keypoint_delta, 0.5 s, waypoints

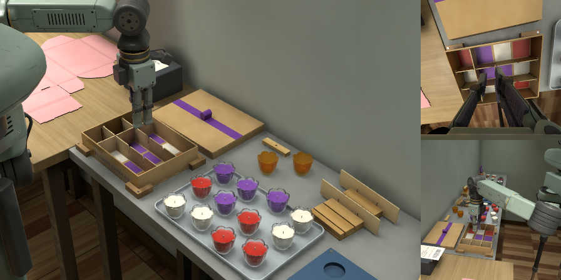R -155 781 1203, 1 100 0, 53 0 -85, 16. Base. Camera 877, 0 58 82, 100 0 0

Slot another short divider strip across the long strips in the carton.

R676488411521499505480499494 B500500500
